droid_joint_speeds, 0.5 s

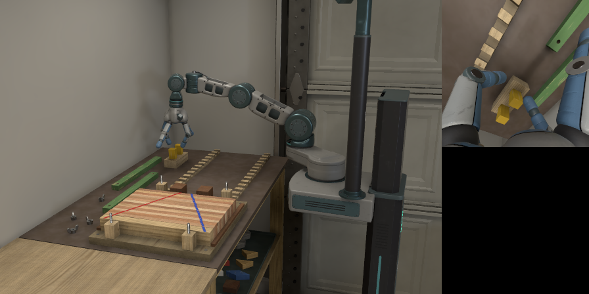R joints 39 -43 58 30 -21 89 32, 719 -39 127, 5 1 -100, 99 -12 5, 50, tips 0 -35 158, 124 0 138, 0 34 158, -124 0 139. Torso joints 582. Base. Camera -253 1741 679, 38 -88 -27, -92 -39 -1

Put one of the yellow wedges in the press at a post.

[-0.49, 0.79, 0.03, -0.05, 0.03, -0.03, -0.69, 0.69, 0.000, 0.000, 0.000, 0.000, 0.000, 0.000, 0.000, 0.000, 0.000, 0.000, 0.000, 0.000, 0.000, 0.000, 0.000, 0.000]
